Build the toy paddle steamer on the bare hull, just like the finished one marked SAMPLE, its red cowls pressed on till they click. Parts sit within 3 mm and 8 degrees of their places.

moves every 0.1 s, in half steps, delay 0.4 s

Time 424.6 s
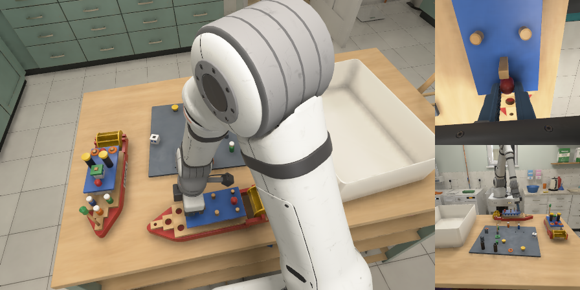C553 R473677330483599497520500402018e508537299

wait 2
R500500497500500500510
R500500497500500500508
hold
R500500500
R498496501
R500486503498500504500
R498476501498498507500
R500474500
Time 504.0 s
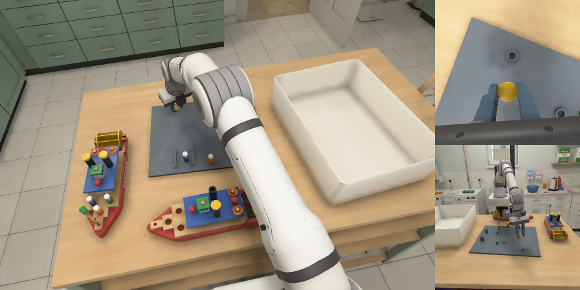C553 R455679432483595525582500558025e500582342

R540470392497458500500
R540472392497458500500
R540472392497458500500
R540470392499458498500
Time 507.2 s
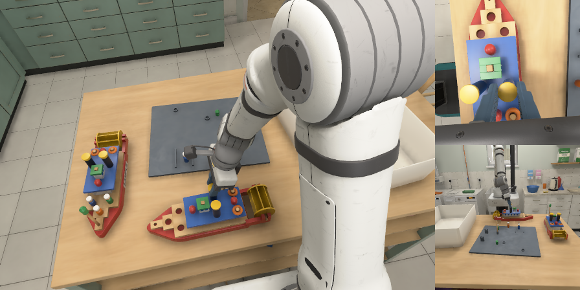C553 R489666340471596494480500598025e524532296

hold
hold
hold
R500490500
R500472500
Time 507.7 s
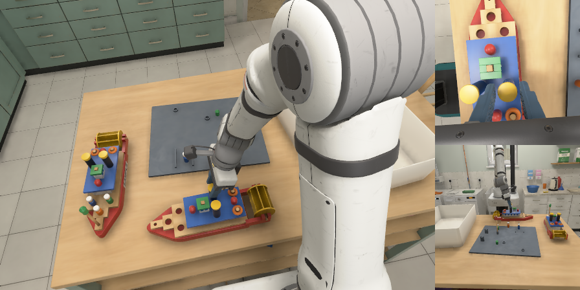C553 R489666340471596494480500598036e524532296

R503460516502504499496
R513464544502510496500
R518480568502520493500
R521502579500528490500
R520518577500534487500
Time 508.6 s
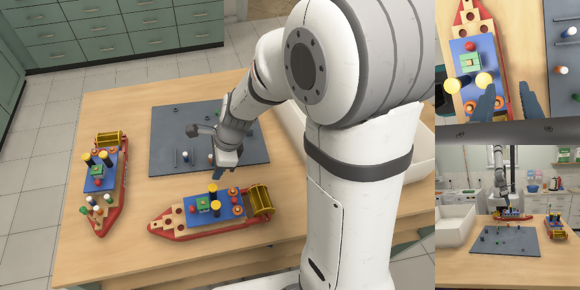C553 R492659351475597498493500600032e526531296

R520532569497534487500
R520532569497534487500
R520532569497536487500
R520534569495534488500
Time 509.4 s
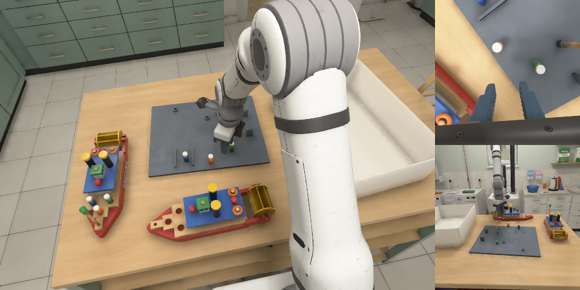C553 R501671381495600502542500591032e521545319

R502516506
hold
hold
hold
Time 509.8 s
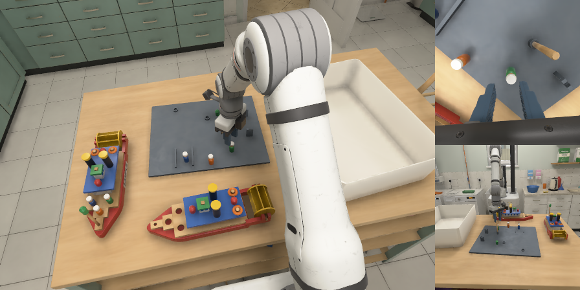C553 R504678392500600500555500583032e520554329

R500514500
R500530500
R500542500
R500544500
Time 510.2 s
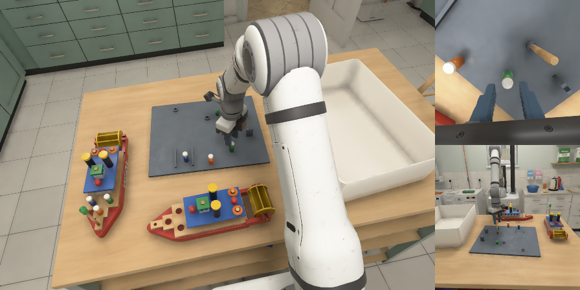C553 R505681394500600500555500583032e520556331

R499536498
R499524498
R500510500
hold
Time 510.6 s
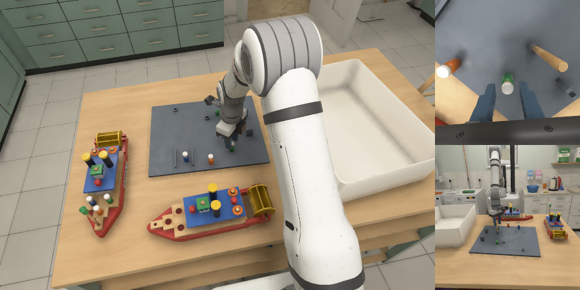C553 R504686394500600500555500583032e520559333

hold
R500500500500500500468
hold
hold
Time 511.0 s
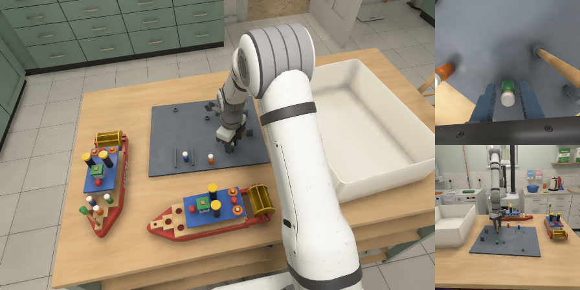C553 R504691394500600500555500584032e519562336

hold
hold
hold
R500490497
R499472496
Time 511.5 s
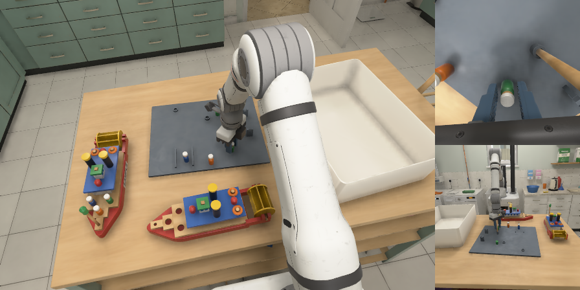C553 R504692394500600500555500583022e519562336

R492452484500498500500
R479438463500490500500
R468436439500482500500
R458440421500478500500
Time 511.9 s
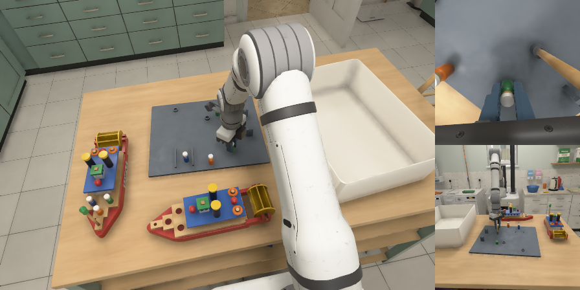C553 R504691394500600500555500583016e519562336

R453446412500476500500
R451450409500472500500
R451450409497472500500
R451450409497474500500
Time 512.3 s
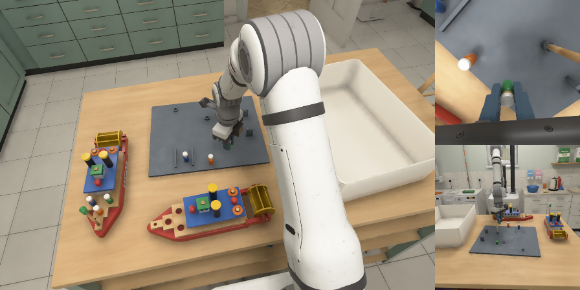C553 R501680387500600500549500587016e518552327

R451452409498474501500
R451454406500472500500
R450460404500472500500
R448468403498474501500
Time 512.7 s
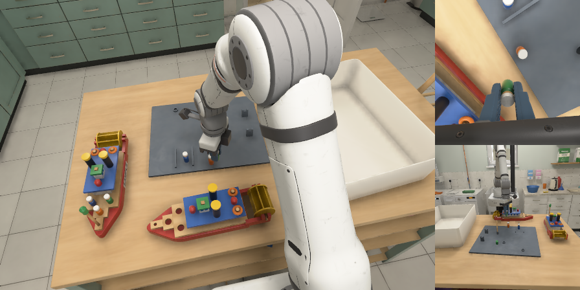C553 R491669368500600501533499595016e515541312

R447486401498474501500
R447504401497472500500
R450532411497472500500
R457564426498474501500
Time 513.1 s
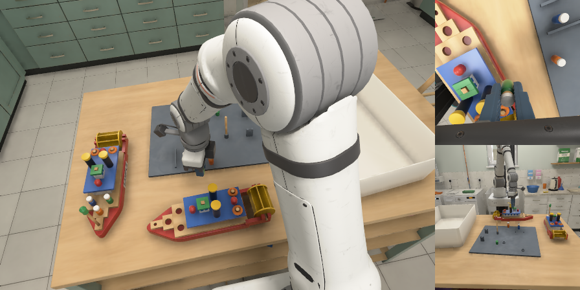C553 R482661352500600501516499599016e514533296

R471588446498476501500
R483596467500480500500
R492586484500488500500
R498566494
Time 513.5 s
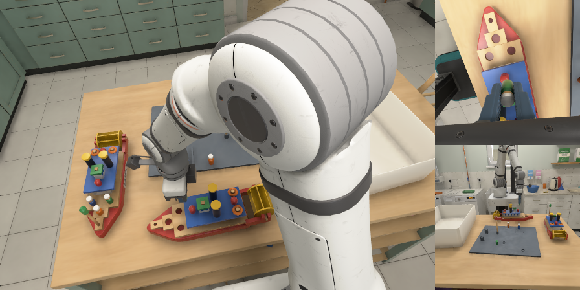C553 R471659332500600501497499600016e511531287

R500538497
R500516500
hold
hold
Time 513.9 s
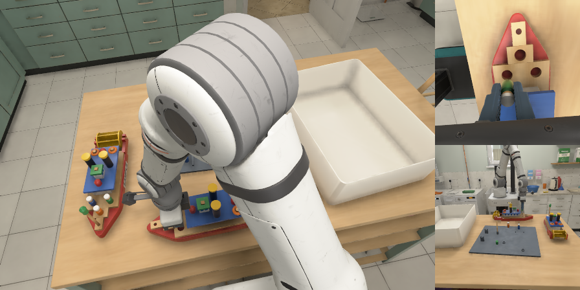C553 R465679322501600500481500598016e498538293

R500498500500498500500
hold
hold
R500502500
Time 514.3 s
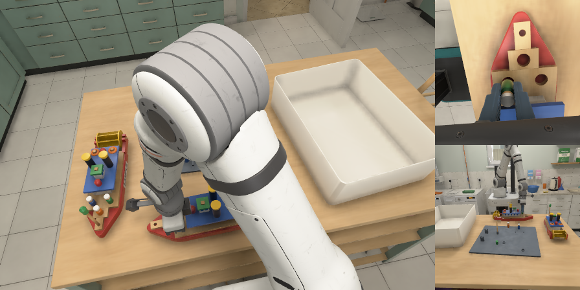C553 R465684322500600500481500598016e495541296

R501506502
R501510502
R500510500
R500510500
R500510500
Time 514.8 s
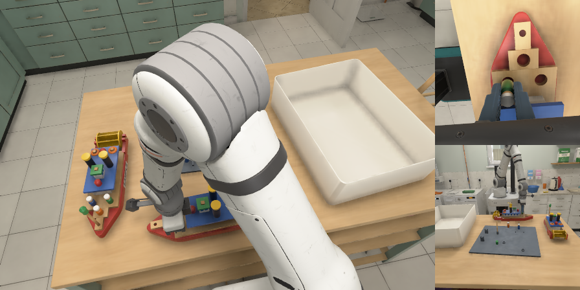C553 R465684322500600500480500598016e495541296

R500510500
R500510500
hold
hold
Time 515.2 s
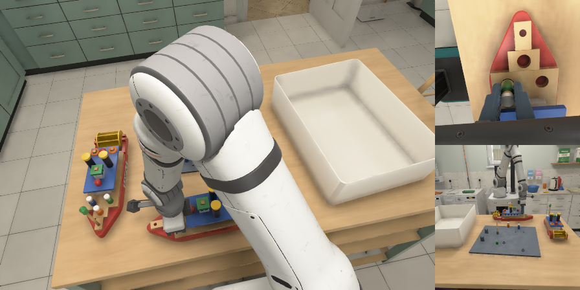C553 R465686322500600500480500598016e494542297

R502500499
hold
hold
R500500500500500500510
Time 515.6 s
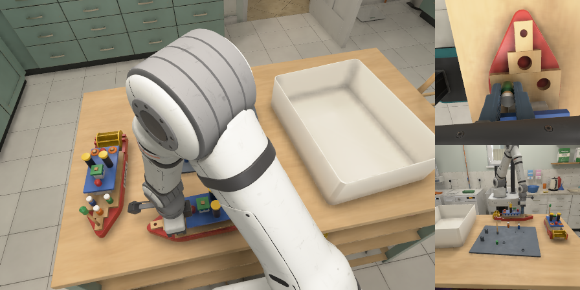C553 R465688322500600500480500598016e492544298

hold
hold
hold
R500490500
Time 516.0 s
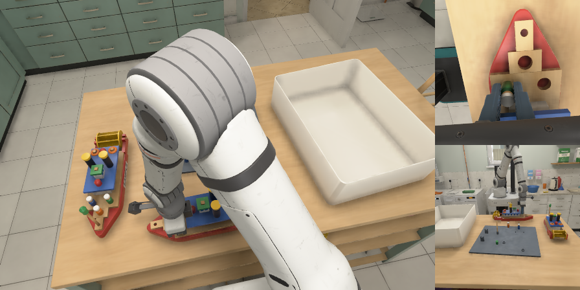C553 R465688322500600500480500598016e492543298

R500472500
R500446500
R500424500
R498422517500500500505
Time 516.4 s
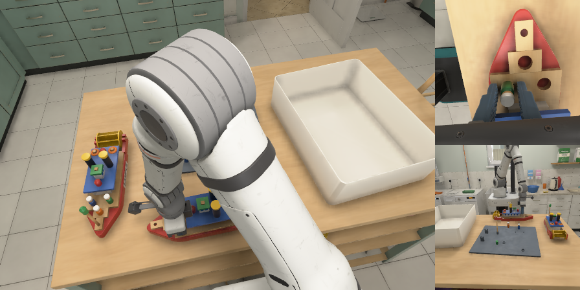C553 R465688322500600500480500598026e492544298

R497440547
R498470577
R499496597
R498512605
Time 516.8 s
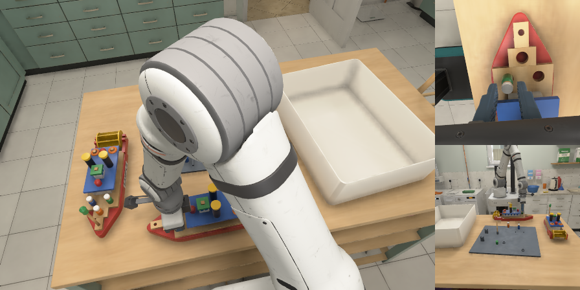C553 R465678322500600500480500598026e499538293

R497516606
R497516606
R498516605
R498516605
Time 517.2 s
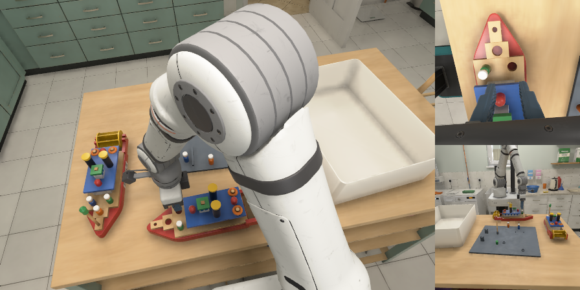C553 R465670335500600500480500598031e503537295

R498516605
R499516602
R499516597
R498518577501500502500
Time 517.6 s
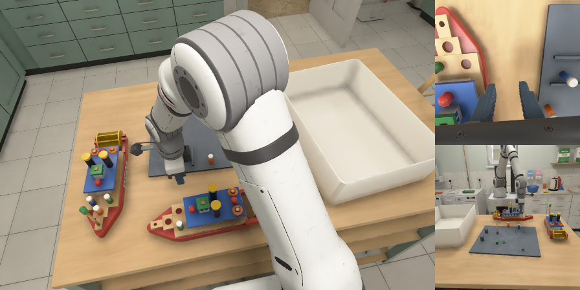C553 R465673357500600500480500598031e501545309

R498526545
R500524518
R499512506
hold
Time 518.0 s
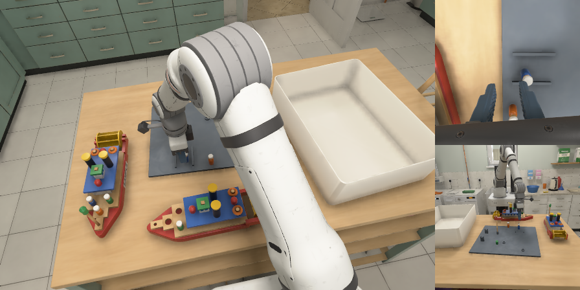C553 R465677378500600500480500598031e500554321

hold
hold
R499514498
R500530497
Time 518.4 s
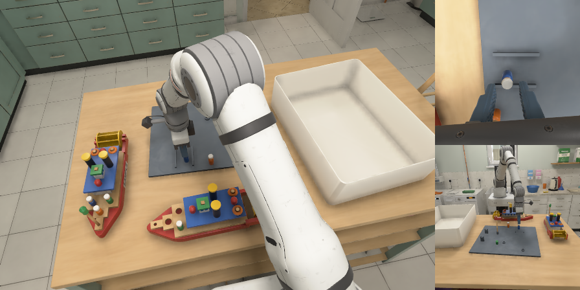C553 R465681384500600500480500598031e499559326

R500542497
R500544500
R500536500
R500524500
R500512500
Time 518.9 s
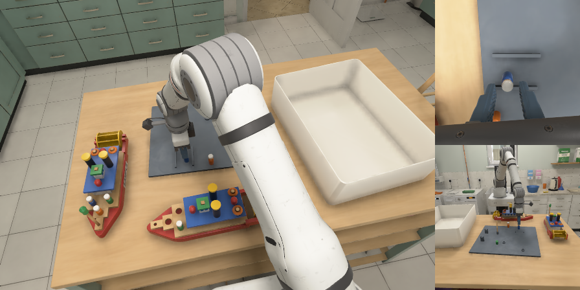C553 R465684384500600500480500598031e499561327

hold
hold
R502498499500500500468
hold
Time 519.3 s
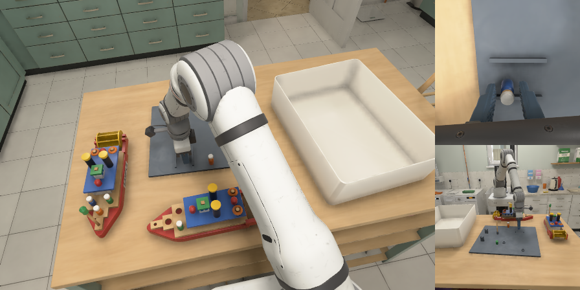C553 R464691384500600500480500598031e497565329

hold
hold
hold
hold
R500496500
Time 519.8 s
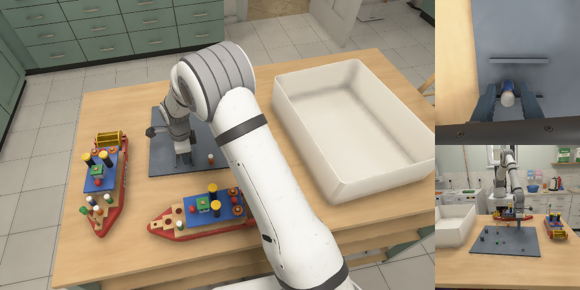C553 R465692384500600500480500598031e497565329

R499482498
R499460496
R500432482
R500416466
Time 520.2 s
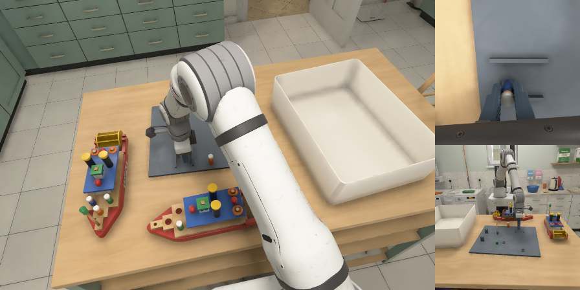C553 R465691384500600500480500598016e497565329

R499412442
R498420419
R497436402
R497450393
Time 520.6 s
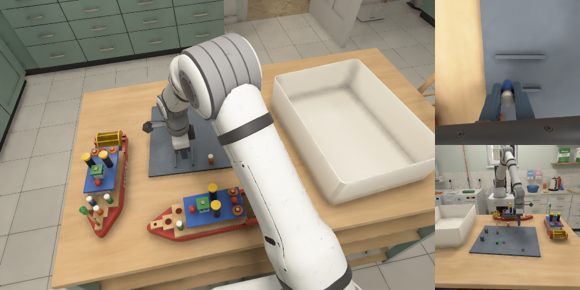C553 R464682382499600501480499598016e498560326

R496466389
R497482386
R496512389
R497542402
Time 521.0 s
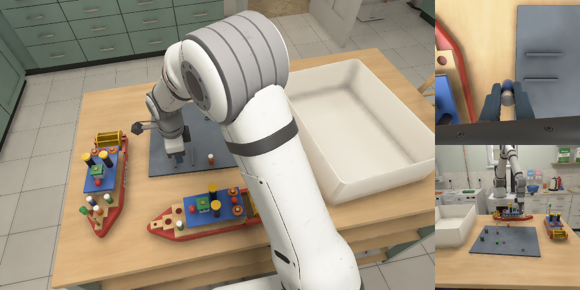C553 R464667365499600501480499598016e502546311

R498572429
R498586457
R500578482
R501554494
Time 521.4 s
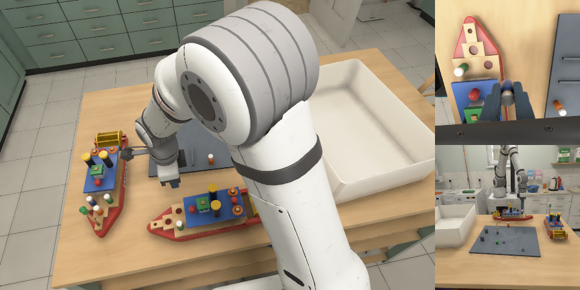C553 R463664345500600501480499598016e504537298

R502526499
hold
R500502500
R500500500
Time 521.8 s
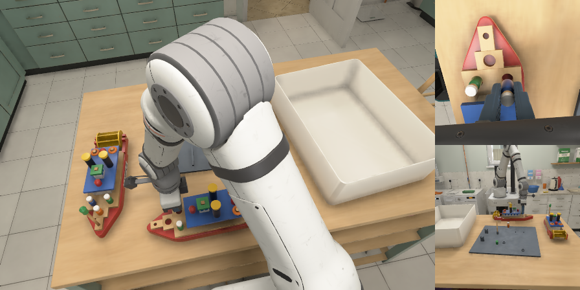C553 R463681335500600500480500598016e497542300

R500500500
R500502500
R500508500
R500510500
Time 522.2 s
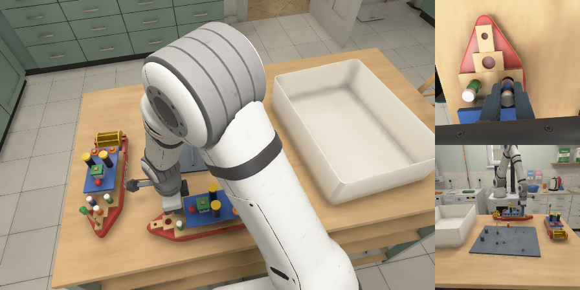C553 R463684334500600500480500598016e495544302

R500510500
R500510500
R500510500
R500510500
R500510500
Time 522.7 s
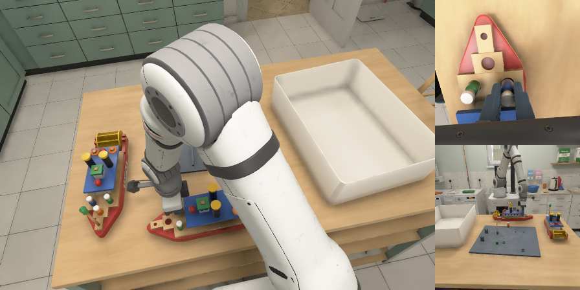C553 R463685334500600500480500598016e494545303

hold
hold
hold
R500500500500500500510
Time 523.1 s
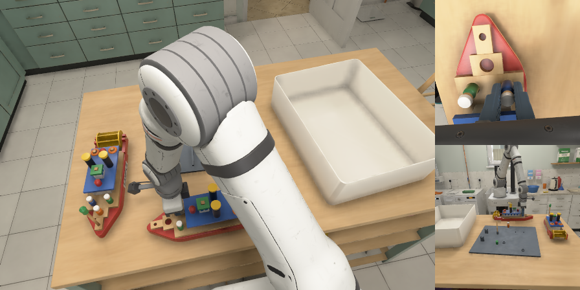C553 R463687334500600500480500598016e493546304

hold
hold
hold
R500496500
R500480500
